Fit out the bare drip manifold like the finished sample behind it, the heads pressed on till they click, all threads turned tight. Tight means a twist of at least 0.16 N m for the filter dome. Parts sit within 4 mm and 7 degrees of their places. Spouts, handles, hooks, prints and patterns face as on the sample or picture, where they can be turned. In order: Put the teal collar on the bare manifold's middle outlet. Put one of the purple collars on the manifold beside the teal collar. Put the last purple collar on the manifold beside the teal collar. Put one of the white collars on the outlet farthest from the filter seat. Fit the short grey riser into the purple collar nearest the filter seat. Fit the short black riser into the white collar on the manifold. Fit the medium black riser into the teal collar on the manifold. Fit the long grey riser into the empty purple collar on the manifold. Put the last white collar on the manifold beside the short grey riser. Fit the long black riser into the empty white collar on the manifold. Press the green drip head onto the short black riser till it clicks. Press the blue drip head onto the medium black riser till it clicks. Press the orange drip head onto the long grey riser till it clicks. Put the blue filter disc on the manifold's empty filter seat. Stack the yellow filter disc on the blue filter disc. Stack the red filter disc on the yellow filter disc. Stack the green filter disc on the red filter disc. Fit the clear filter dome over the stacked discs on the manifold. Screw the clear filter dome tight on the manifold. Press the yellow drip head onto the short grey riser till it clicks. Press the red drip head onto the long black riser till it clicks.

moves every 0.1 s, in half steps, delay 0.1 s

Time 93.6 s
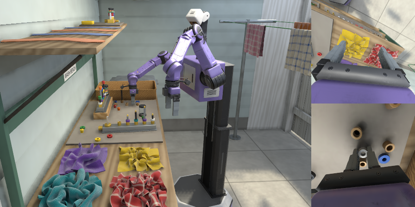C519 R450675760499600500490500600025e516587801 L518614552500600500528500404094e550526622

R489442411
R488452395500500500500
R487462386
R488470383
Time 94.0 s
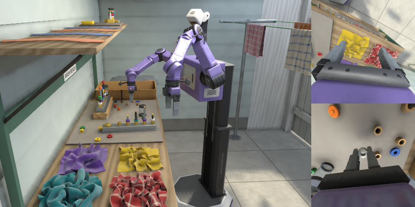C519 R448665742499600501490499600025e506579794 L518614552500600500528500404094e550526622

R487474382
R487478382
R486480380
R487482379
